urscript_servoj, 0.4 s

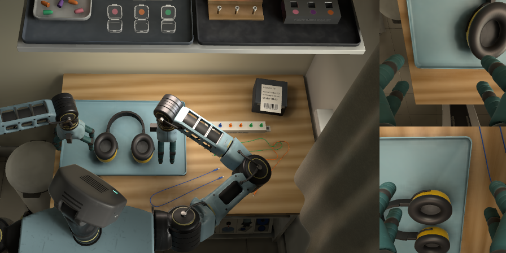R joints 67 55 -61 117 -97 104 60, 423 -210 900, 0 0 -100, -100 4 0, 107, tips 18 -62 131, 19 62 131, -19 62 131, -19 -62 131. L joints 107 33 -106 107 -79 80 -21, 434 86 899, 0 0 -100, -4 -100 0, 88, tips 18 52 131, 19 -52 131, -19 -52 131, -19 53 131. Torso joints 617. Base. Camera -291 -157 2345, 47 -8 -88, -6 -100 6
servoj([1.1748, 0.9573, -1.0716, 2.0412, -1.6983, 1.8160, 1.0510]) # right
rq_move(10) # right
set_thumb([0.018, -0.062, 0.131]) # right
set_index([0.019, 0.062, 0.131]) # right
set_middle([-0.019, 0.062, 0.131]) # right
set_ring([-0.019, -0.062, 0.131]) # right
servoj([1.8588, 0.5710, -1.8422, 1.8622, -1.3725, 1.3993, -0.3676]) # left
rq_move(54) # left
set_thumb([0.018, 0.052, 0.131]) # left
set_index([0.019, -0.052, 0.131]) # left
set_middle([-0.019, -0.052, 0.131]) # left
set_ring([-0.019, 0.053, 0.131]) # left
set_torso([0.617])
set_base([0.000, 0.000, 0.0000])

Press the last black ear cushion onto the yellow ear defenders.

halt
